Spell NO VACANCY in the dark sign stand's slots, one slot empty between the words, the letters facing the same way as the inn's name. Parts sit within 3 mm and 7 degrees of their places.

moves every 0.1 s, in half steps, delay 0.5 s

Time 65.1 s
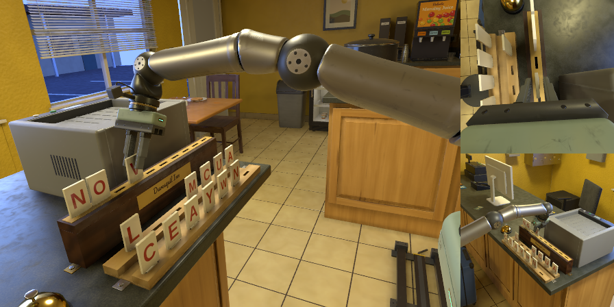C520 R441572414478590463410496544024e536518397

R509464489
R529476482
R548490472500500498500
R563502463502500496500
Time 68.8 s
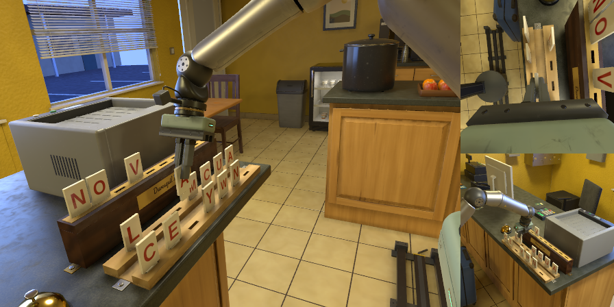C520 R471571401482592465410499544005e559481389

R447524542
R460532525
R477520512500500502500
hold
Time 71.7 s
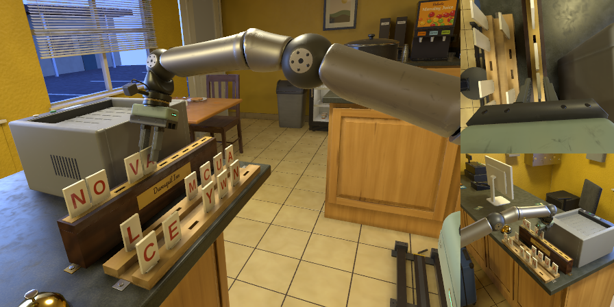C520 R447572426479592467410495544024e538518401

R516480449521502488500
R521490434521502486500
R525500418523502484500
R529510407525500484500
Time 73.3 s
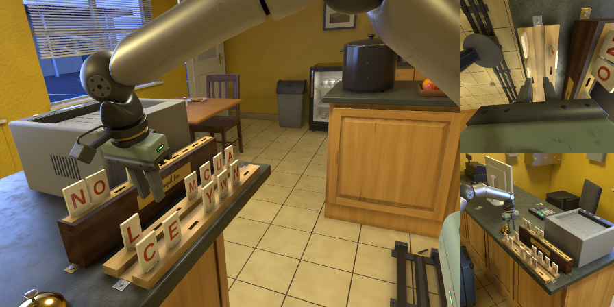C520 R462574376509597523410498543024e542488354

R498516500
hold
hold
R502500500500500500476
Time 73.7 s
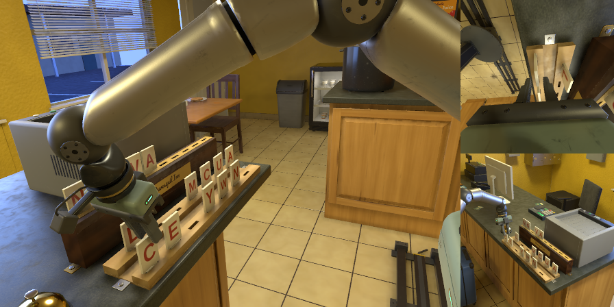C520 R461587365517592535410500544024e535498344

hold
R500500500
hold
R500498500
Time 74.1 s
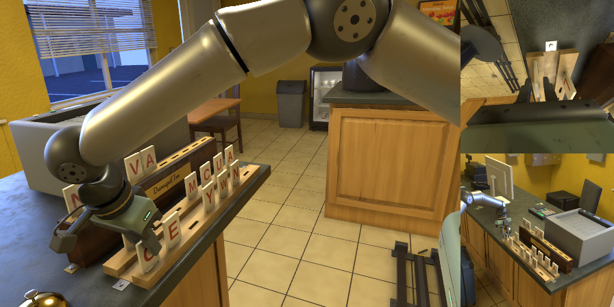C520 R461591365517592535410500544024e533501344

R500490500
R500480500
R500460500
R498442504
R494432523
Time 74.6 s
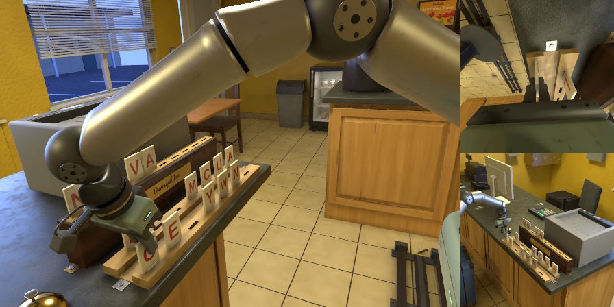C520 R461591365517592535410500544005e534501344

R488434549
R488440575
R493446591500500502500
R500456598
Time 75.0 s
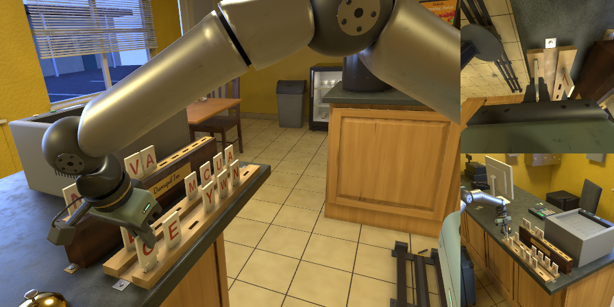C520 R461587365517592535410500544005e535499344

R504466602502500502500
R506472606502500502500
R508474606
R508476606502500502500
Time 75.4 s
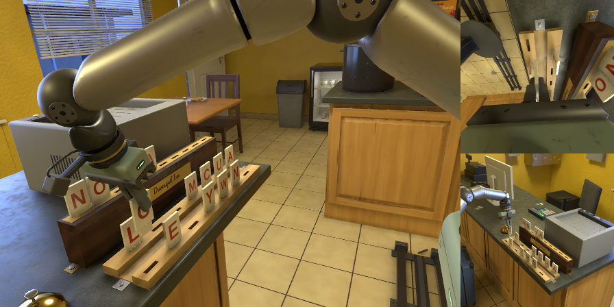C520 R459572374517592535410500544005e536496349

R508482606502500504500
R503488606
R499496606
R488512597502500502500
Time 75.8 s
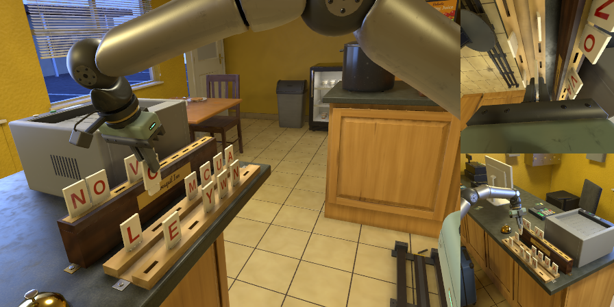C520 R459564397516592536410498544005e538494359

R480522582
R470528557
R467530535
R477520516
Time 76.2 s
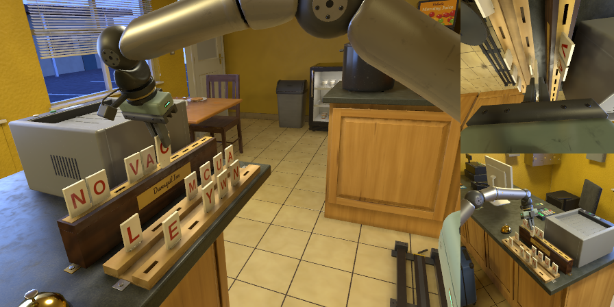C520 R461559420514592537410496544005e538496370

hold
hold
hold
R500502500
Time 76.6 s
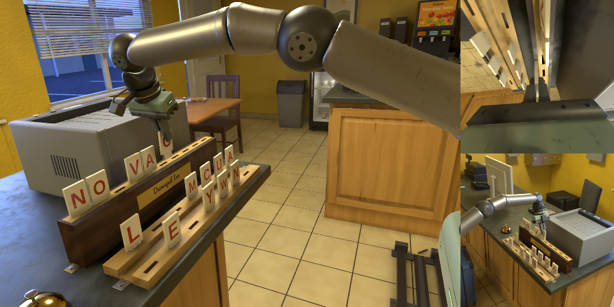C520 R457563438513592537410495544005e532510381

R500506500
R500510500
R500512500
R500510500
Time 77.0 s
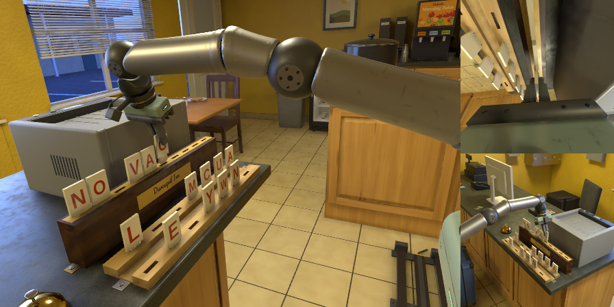C520 R454566440513592537410495544005e530519384

R500510500
R500512500
R500510500
R500510500
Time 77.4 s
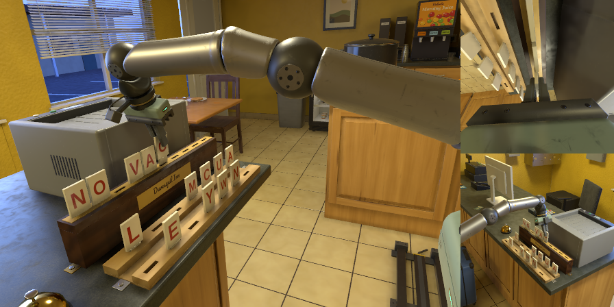C520 R454567440513592537410495544005e530518384

R500512500500500500519
hold
hold
hold
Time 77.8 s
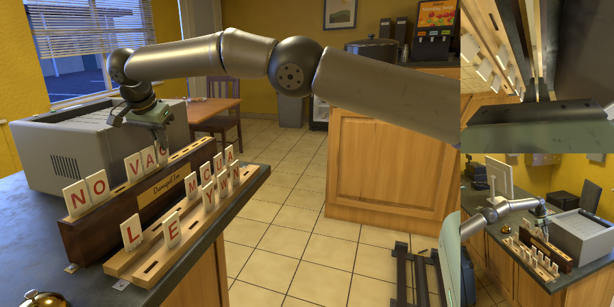C520 R454570440513592537410495544005e530518383

hold
hold
R500486500502500502500
R502470502502500504500
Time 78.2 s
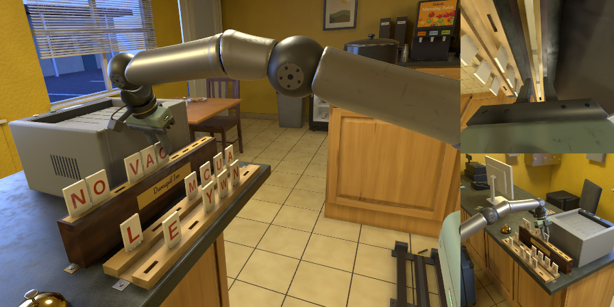C520 R454572440513592538410495544024e530518383

R507456513
R514454529502500500500
R529462542
R548470548502500498500
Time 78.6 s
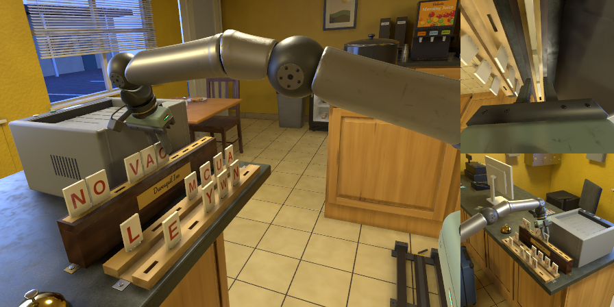C520 R454572440513592538410495544024e530518383

R565486555502500496500
R577506560
R583522560500500496500e543444517
R583534558500500494500e540460521
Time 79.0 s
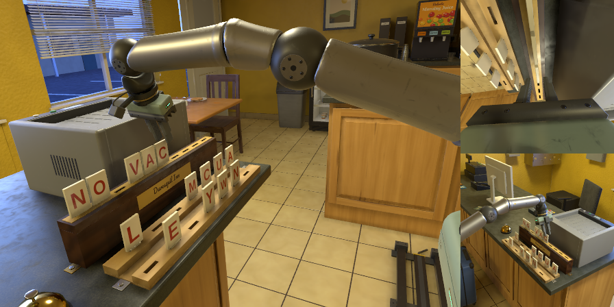C520 R455564444512591539410493544024e531515384

R579550554502500494500
R574560552502500496500
R566568551502500496500
R556574550500500494500
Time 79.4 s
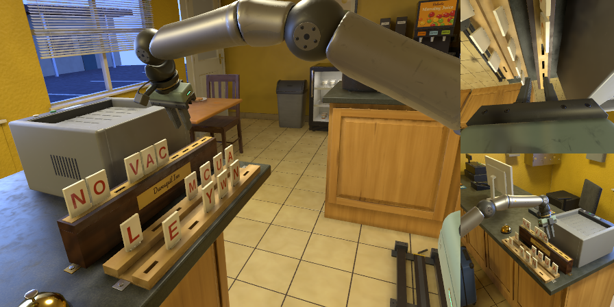C520 R469561455514591540410494544024e539502386

R540574543
R523564534502500498500
R512550519
R502534504
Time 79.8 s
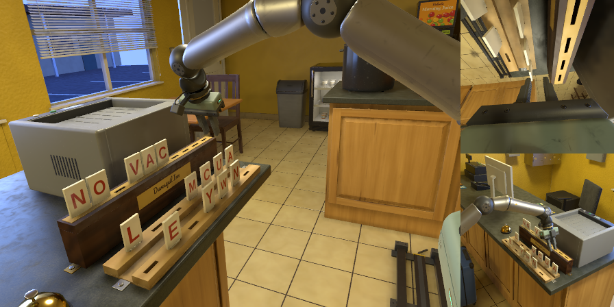C520 R486571468517590540410497543024e546495391

R500516500
hold
hold
hold
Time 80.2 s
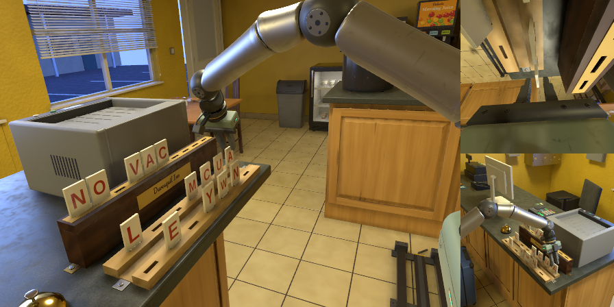C520 R496586477520589541410500543024e545500396

R500500500500500500476
hold
hold
hold
hold
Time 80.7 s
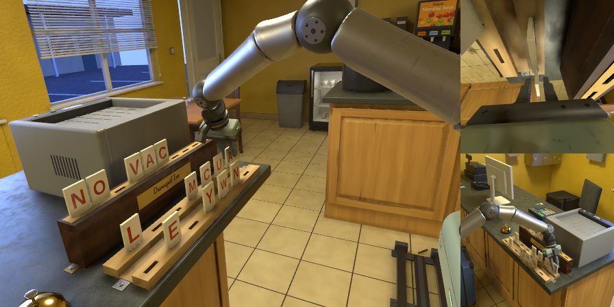C520 R496591478520589541410500543024e544502397

R500492498
R500482498
R500462500
R498442500
R485430493
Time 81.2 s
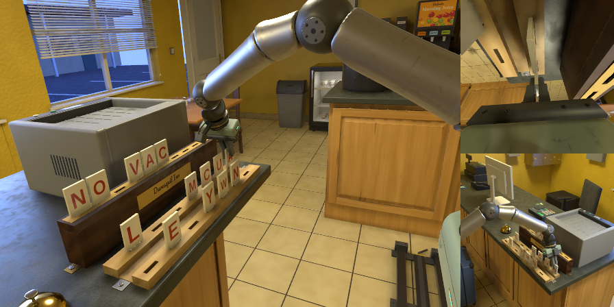C520 R496591478520589541410500543005e544502397

R471428484
R454432474
R443436464500500502500
R432444455
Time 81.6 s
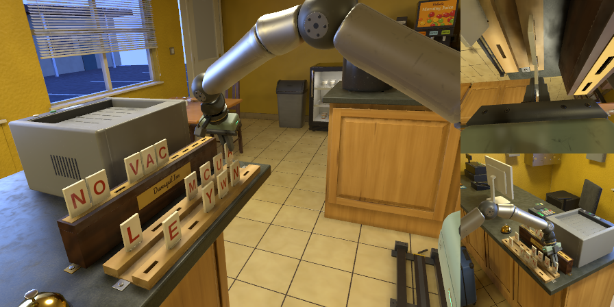C520 R496585478520589541410500543005e545500396

R426454448502500502500
R423472446
R427486446502500502500
R434502451
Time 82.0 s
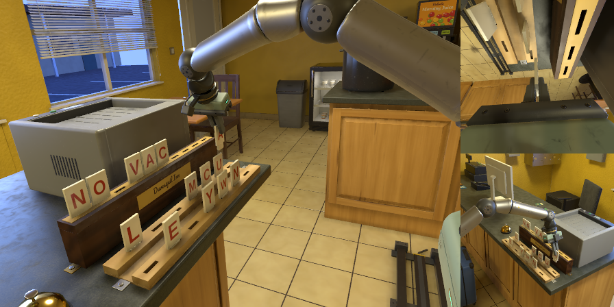C520 R488569473519589541410500543005e546497394

R442514456500500502500
R455524467500500502500
R470528476
R485518487500500502500
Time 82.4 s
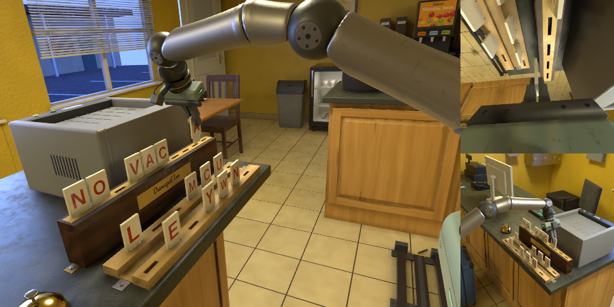C520 R472561462518589542410498543005e539504390

R496506496
hold
hold
hold
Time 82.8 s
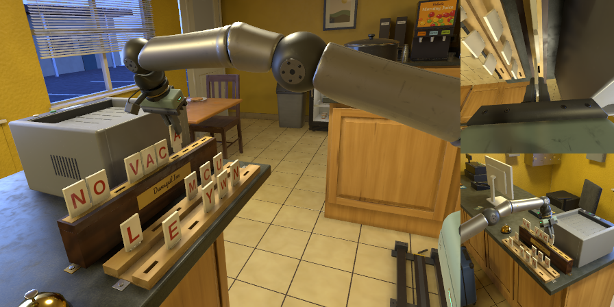C520 R461564453517589542410497544005e532517389

R500504500
R500510500
R500512500
R500510500
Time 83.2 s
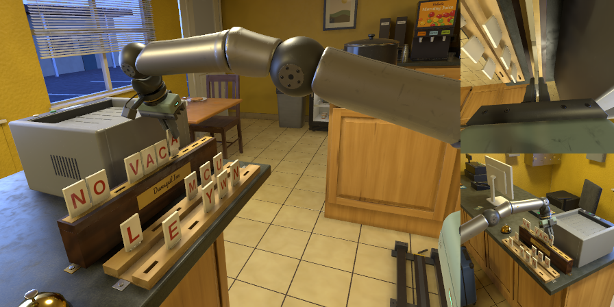C520 R460566452517589542410496544005e531519388

R500510500
R498512500
R498510500
R500512500
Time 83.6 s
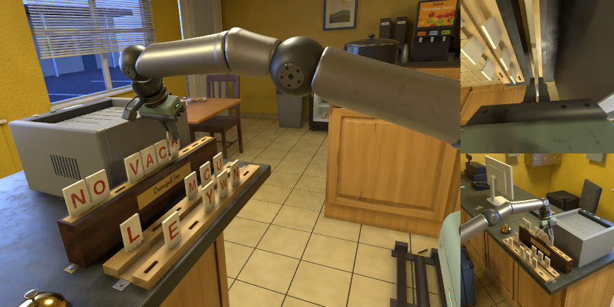C520 R460567452517589542410496544005e531518388

R500512500500500500519
R500508500
hold
hold
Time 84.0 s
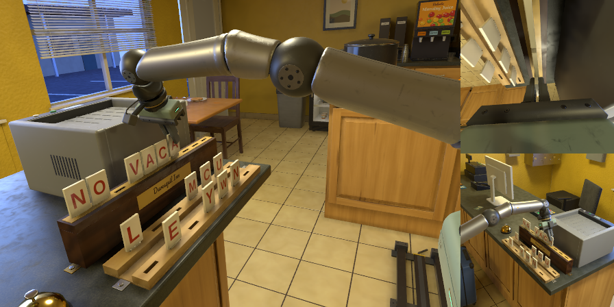C520 R459570452517589542410496544005e531519388

hold
hold
hold
R500484500502500502500
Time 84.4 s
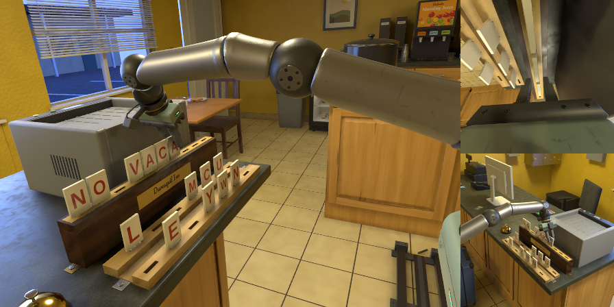C520 R459572452517589542410496544024e531519388

R500468502
R502458506502500504500
R507458513
R521462508
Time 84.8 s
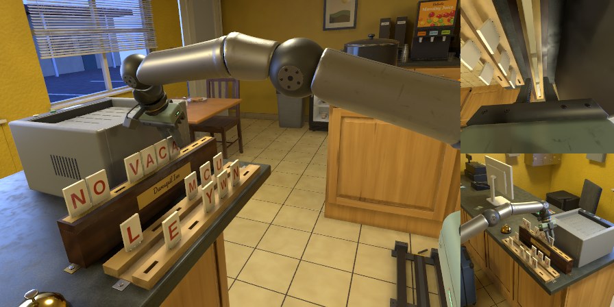C520 R459571452517589542410496544024e531519388

R538474501500500498500
R559488491500500496500
R575502484e550400472
R589518479498500496500
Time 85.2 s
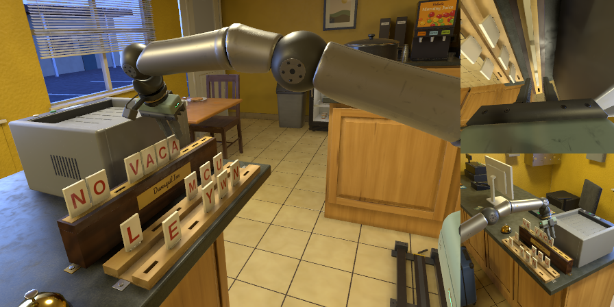C520 R460565453515589544410493544024e532516387

R596532474
R594550472500500496500
R586562473500500496500
R573570480498502494500
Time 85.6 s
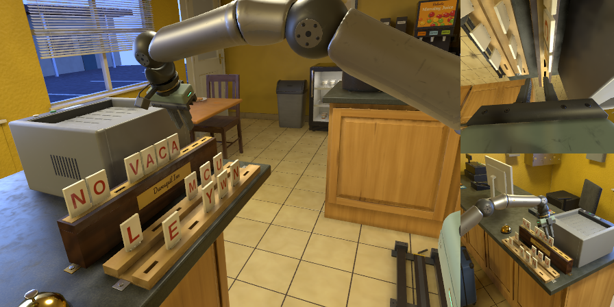C520 R470560453516588544410495544024e537503384

R555574486
R532574495
R514568503500500498500
R504552504
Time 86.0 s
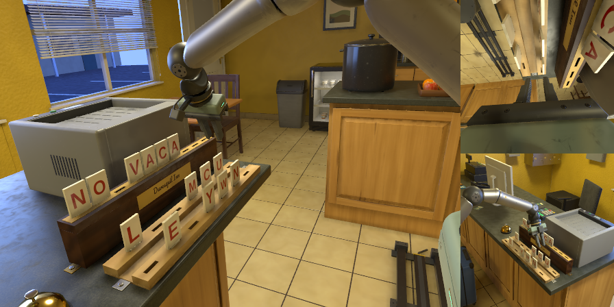C520 R490569447518588544410497543024e549484377

R500534502
R500516500
hold
hold
